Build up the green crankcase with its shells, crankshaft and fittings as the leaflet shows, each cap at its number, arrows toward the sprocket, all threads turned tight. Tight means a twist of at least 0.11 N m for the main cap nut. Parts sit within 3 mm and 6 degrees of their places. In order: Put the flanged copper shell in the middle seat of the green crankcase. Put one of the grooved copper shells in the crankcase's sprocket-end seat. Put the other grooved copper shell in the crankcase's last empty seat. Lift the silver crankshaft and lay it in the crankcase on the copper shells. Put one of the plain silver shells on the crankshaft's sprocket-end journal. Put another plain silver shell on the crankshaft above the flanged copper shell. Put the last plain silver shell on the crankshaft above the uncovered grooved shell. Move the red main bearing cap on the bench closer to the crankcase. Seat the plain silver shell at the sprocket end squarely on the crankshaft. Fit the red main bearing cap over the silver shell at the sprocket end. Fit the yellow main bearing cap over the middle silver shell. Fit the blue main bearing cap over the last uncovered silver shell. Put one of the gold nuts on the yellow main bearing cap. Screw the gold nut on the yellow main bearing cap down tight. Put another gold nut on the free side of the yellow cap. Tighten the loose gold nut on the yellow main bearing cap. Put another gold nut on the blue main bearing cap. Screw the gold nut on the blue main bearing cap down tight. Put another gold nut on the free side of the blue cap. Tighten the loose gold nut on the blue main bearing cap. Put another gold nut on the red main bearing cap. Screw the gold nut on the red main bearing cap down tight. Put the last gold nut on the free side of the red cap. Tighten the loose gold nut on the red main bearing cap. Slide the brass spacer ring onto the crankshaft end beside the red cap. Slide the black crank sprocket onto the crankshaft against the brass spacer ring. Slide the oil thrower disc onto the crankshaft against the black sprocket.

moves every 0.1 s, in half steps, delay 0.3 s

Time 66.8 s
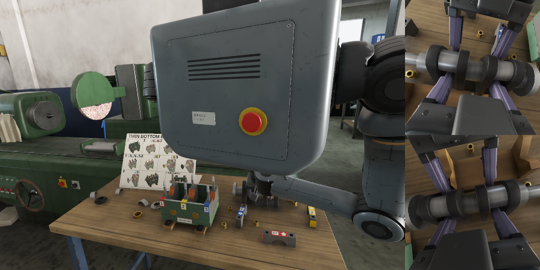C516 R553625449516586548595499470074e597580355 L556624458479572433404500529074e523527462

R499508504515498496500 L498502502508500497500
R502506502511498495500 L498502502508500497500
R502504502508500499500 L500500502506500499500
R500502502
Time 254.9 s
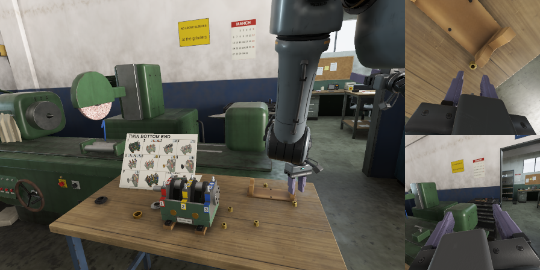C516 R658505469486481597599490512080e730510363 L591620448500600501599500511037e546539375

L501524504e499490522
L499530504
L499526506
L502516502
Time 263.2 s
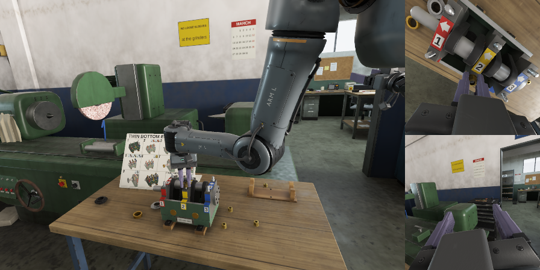C516 R658505469487481597599490512080e730509363 L477598431500600500600500500016e527540366

L500500500500606500500e498500500
L498500500500606500500e498500498
L498500500500606500500e498500500
L498500500500608500500e498500498
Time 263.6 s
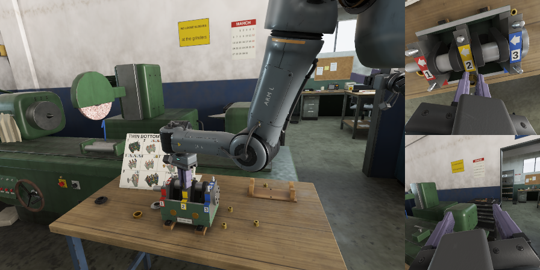C516 R658504469487481597599490512080e730509363 L477598431501600500560500420016e525539367

L498500502500608500500e500502498
L498498502500608500500e498500500
L498498502500608500500e498500500
L497498504500608500500e498500500
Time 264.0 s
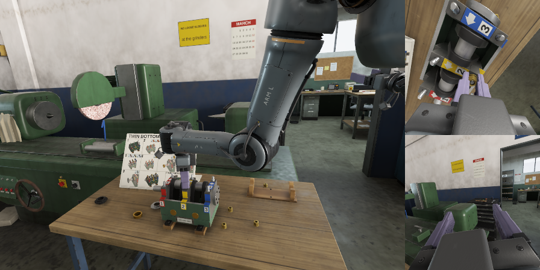C516 R658505469487481597599490512080e730510363 L477598431501600500493500400016e525539367

L497498504500606500500e497500504
L497498504500606500500e493498505
L499498504500600500500
L499498504500562500500e493496505
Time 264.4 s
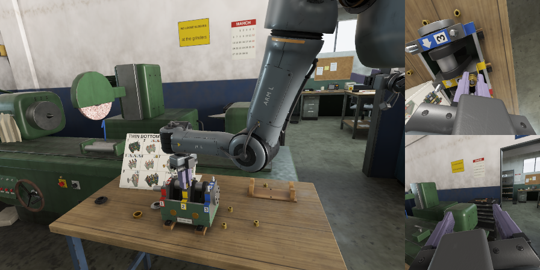C516 R658505469486481597599490512080e730510363 L477598431500600500422500438016e525539367

L499498504500522500500
hold
hold
L500500502
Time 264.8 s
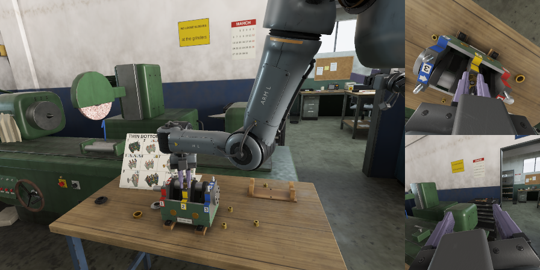C516 R658505469486481597599490512080e730510363 L477598430500600500400500500016e524539368

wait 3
L500500502500500500510
L500498502500500500509
L499496504
hold
L502498502500496498500
L502498500500460498500
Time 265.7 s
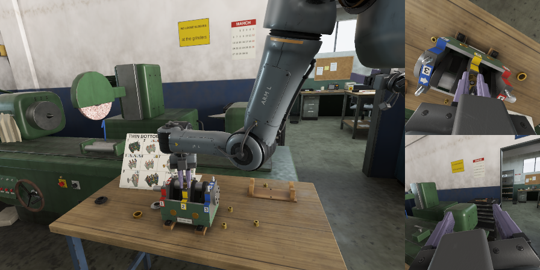C516 R658505469487481597599490512080e730510363 L477598430500600500400500503016e524539368

L500494500500414500500
L500494500500392502500
L502498500500388502500
L500500500502386500500
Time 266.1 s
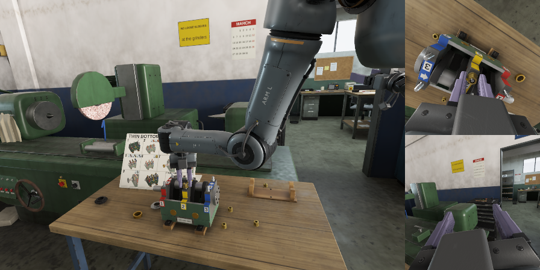C516 R658505469487481597599490512080e730510363 L477597431501600500402501480025e527539368

L500500500502386500500
L500500500500388502500
L500500500500388502500
L500500500500388500500
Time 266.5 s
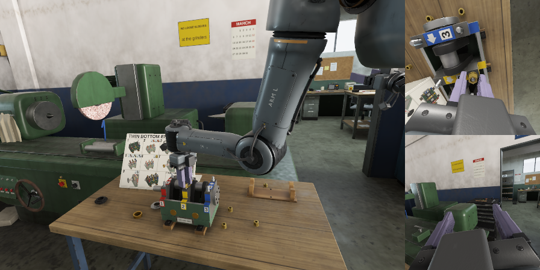C516 R658505469487481597599490512080e730510363 L477597431501600500442501418025e530541365

L500500500500388500500
L500500500500388500500
L500500500500388500500
L500500500500386502500
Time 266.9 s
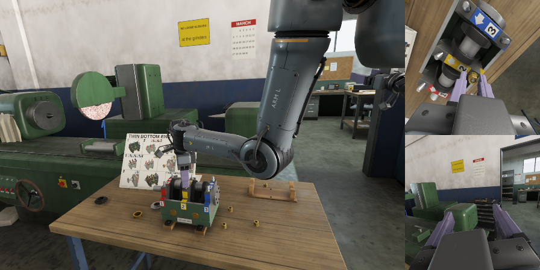C516 R658505469487481597599490512080e730510363 L477597431501600500526500403025e531542361

L500500500500388502500
L500500500500388500500
L500500500500388500500
L500500500500388500500
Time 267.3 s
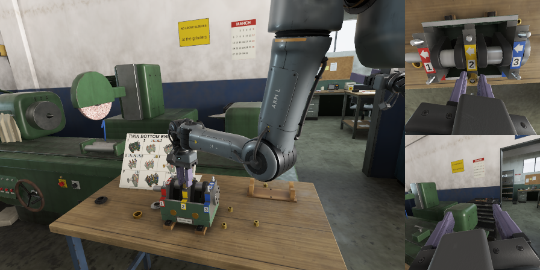C516 R658505469487481597599490512080e730510363 L477597431500600500595500468025e531542359

L498500500500388500500
L500500500500388500500
L500500500500386502500
L500500500500386502500
